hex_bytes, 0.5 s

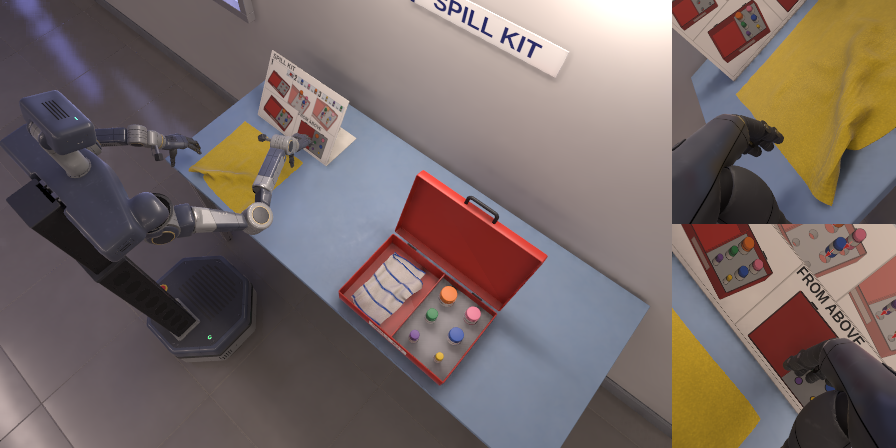R -215 1502 1095, 1 100 0, 37 0 93, 96, tips 15 -11 123, 21 102 125, 4 105 125, -12 103 122, -28 102 104. L -675 1502 1088, -1 100 0, -84 -1 -54, 96, tips 15 12 123, 21 -105 124, 4 -106 126, -12 -107 122, -28 -105 102. Base. Camera 2393, -4 89 46, 100 4 0

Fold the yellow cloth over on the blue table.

9ED4657D981280E98D58580890580F7FA6E68168017137FC7FF7297FF80471F84E7923EC7CD80E7FA7345BF8066ED8117FE9128108009147FC8009188067FD8E185A800800800
